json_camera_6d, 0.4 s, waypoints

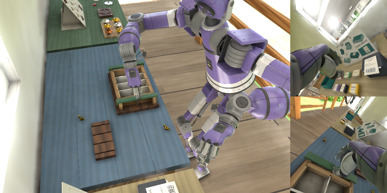R -39 -16 1256, 4 72 69, 21 67 -71, 30, tips 14 23 124, 24 68 126, 6 68 125, -10 38 62. L 199 213 822, -21 96 19, 66 0 75, 22, tips 15 -28 124, 23 -65 125, 7 -66 125, -10 -40 66. Base. Camera 946, 0 -73 -69
{"right": {"position": [-0.039, -0.016, 1.256], "rotation": [0.976, -0.179, 0.125, 0.214, 0.667, -0.714], "gripper": 0.030, "thumb": [0.014, 0.023, 0.124], "index": [0.024, 0.068, 0.126], "middle": [0.006, 0.068, 0.125], "ring": [-0.010, 0.038, 0.062]}, "left": {"position": [0.199, 0.213, 0.822], "rotation": [-0.720, -0.286, 0.633, 0.661, 0.000, 0.751], "gripper": 0.022, "thumb": [0.015, -0.028, 0.124], "index": [0.023, -0.065, 0.125], "middle": [0.007, -0.066, 0.125], "ring": [-0.010, -0.040, 0.066]}, "base": [0.000, 0.000, 0.000]}

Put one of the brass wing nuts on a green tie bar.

{"right": {"position": [-0.002, -0.018, 1.204], "rotation": [0.998, 0.003, -0.056, -0.043, 0.684, -0.728], "gripper": 0.036, "thumb": [0.015, 0.021, 0.124], "index": [0.024, 0.073, 0.126], "middle": [0.006, 0.072, 0.125], "ring": [-0.010, 0.040, 0.066]}, "left": {"position": [0.199, 0.213, 0.823], "rotation": [-0.720, -0.286, 0.633, 0.660, 0.000, 0.751], "gripper": 0.022, "thumb": [0.015, -0.029, 0.124], "index": [0.023, -0.065, 0.125], "middle": [0.007, -0.066, 0.125], "ring": [-0.010, -0.040, 0.065]}, "base": [0.000, 0.000, 0.000]}
